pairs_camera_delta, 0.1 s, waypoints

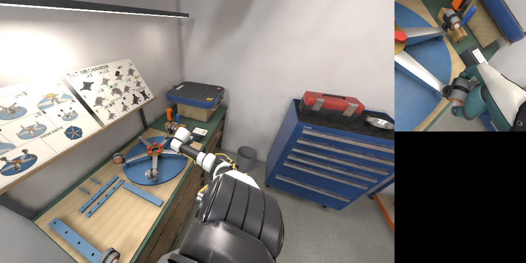R -80 115 951, 5 81 58, 3 -59 81, 60, tips 9 9 124, 24 82 125, 7 86 125, -10 43 56, -22 42 51. Base. Head -65 38. Camera 813, 0 -79 -61

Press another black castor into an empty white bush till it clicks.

position x=+1 y=+3 z=+0 rotation rx=-0.6 ry=-0.8 rz=-0.9 grip=+15 thumb thumb_x=+0 thumb_y=-11 thumb_z=-1 index index_x=-1 index_y=+12 index_z=+0 middle middle_x=-1 middle_y=+11 middle_z=+0 ring ring_x=+0 ring_y=+0 ring_z=+1 little little_x=+1 little_y=-1 little_z=+1 | base forward=+0 left=-1 turn_left=+0.0 | head pan=+0.2 tilt=+0.0
